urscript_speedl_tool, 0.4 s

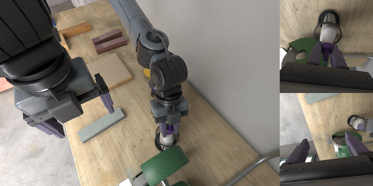R -125 262 125, 0 100 0, 88 0 48, 94. L 69 453 164, 8 94 -32, 97 0 25, 28. Camera 1478, -4 82 57, 100 5 0

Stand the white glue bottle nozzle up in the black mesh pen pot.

speedl(in_tool([0.000, 0.000, 0.000, 0.00, 0.00, 0.00]), a=5) # right
rq_move(0) # right
speedl(in_tool([0.000, 0.000, 0.000, 0.00, 0.00, 0.00]), a=5) # left
rq_move(88) # left
